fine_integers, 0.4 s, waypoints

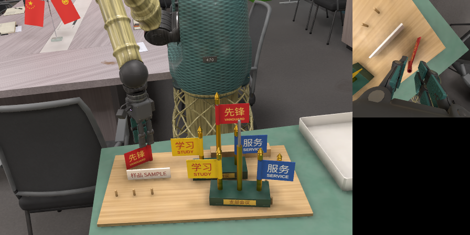R 686 -233 108, -1 0 -100, -82 -57 0, 30. Base. Camera 1744 -4 765, -87 -9 -48, -6 99 -8
68585,-23296,10802,27789,-14630,-94,2956,0,0,0

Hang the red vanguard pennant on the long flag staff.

68541,-23253,7410,27788,-14625,-99,2956,8,2,2
